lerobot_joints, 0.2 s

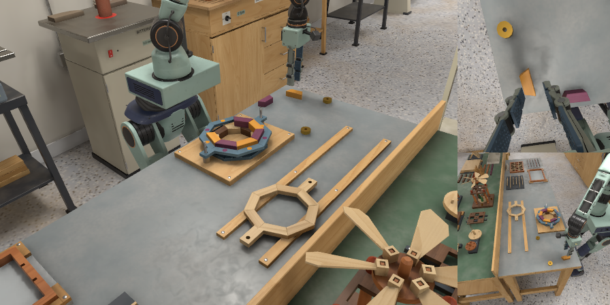R joints -49 22 -4 114 1 44 37, 333 304 84, 0 -2 -100, 14 -99 2, 38. Torso joints 359. Base. Camera 1081 -785 662, -59 58 -56, 73 68 -5
{"j1.pos": -48.8, "j2.pos": 22.1, "j3.pos": -3.8, "j4.pos": 114.3, "j5.pos": 0.9, "j6.pos": 44.5, "j7.pos": 36.6, "grip.pos": 27, "t1.pos": 358.6, "forward.pos": 0.0, "left.pos": 0.0, "turn_left.pos": 0.0}

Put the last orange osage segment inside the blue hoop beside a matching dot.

{"j1.pos": -49.3, "j2.pos": 23.4, "j3.pos": -3.3, "j4.pos": 113.3, "j5.pos": 1.6, "j6.pos": 43.3, "j7.pos": 37.7, "grip.pos": 27, "t1.pos": 358.6, "forward.pos": 0.3, "left.pos": -0.2, "turn_left.pos": 0.0}
